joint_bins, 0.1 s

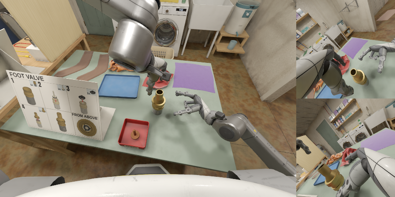R joints -13 47 -10 129 -121 24 -117, 442 -155 125, 25 92 -31, 97 -26 0, 102, tips 9 -7 134, 25 112 135, 7 110 136, -11 43 70. L joints 124 42 -100 124 -107 51 -91, 440 -44 257, 1 0 -100, -85 52 -1, 49, tips 11 -7 134, 16 -96 135, 7 -47 79, -11 -44 70. Torso joints 703. Camera 126 -3 593, 59 -2 -80, -3 -100 0

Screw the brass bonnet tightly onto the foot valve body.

127 131 130 129 131 128 128 248 128 128 128 128 128 128 128 127 128 128 128 128 128 128 128 128 128 128 128 123 128 128 128 128 128 128 128 128 128 128 128 128 128
